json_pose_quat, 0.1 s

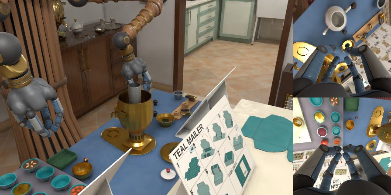R 632 -465 1040, 0 26 -97, 71 68 18, 13, tips 0 -16 179, 16 0 179, 0 16 179, -16 0 179. L 547 174 898, 24 23 -94, -13 97 21, 29, tips 0 24 179, 24 0 179, 0 -25 179, -24 -1 178. Base. Camera 1298 -897 1504, -50 74 -45, 83 55 -2
{"right": {"position": [0.632, -0.465, 1.040], "rotation": [0.051, -0.383, -0.914, -0.120], "gripper": 0.013, "thumb": [0.000, -0.016, 0.179], "index": [0.016, 0.000, 0.179], "middle": [0.000, 0.016, 0.179], "ring": [-0.016, 0.000, 0.179]}, "left": {"position": [0.547, 0.174, 0.898], "rotation": [0.129, -0.052, 0.984, 0.112], "gripper": 0.029, "thumb": [0.000, 0.024, 0.179], "index": [0.024, 0.000, 0.179], "middle": [0.000, -0.025, 0.179], "ring": [-0.024, -0.001, 0.178]}, "base": [0.000, 0.000, 0.000]}

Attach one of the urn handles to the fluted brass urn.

{"right": {"position": [0.632, -0.465, 1.041]}, "left": {"position": [0.577, 0.211, 0.874], "rotation": [0.132, -0.005, 0.982, 0.137], "gripper": 0.030, "index": [0.025, 0.000, 0.179], "middle": [0.000, -0.024, 0.179]}}
